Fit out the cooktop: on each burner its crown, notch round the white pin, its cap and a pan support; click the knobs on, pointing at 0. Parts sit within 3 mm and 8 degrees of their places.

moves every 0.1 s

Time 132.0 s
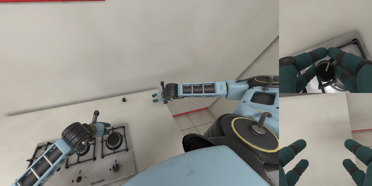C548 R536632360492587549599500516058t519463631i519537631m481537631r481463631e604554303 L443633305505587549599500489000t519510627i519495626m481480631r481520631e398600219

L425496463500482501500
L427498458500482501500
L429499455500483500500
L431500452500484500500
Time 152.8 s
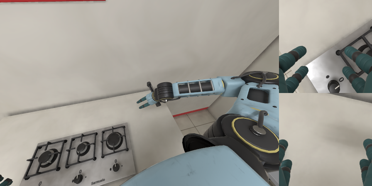C547 R513619344476587544588500548112t519434631i519566631m481567631r481434631e600554309 L355631240453586518536500593058t519537631i519463631m481463631r481537631e391546164

hold
hold
hold
hold
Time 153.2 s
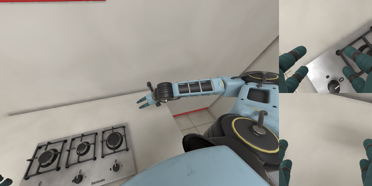C547 R513619344476587544588500548112t519434631i519566631m481567631r481434631e600554309 L355631240453586518536500593058t519537631i519463631m481463631r481537631e391546164

done
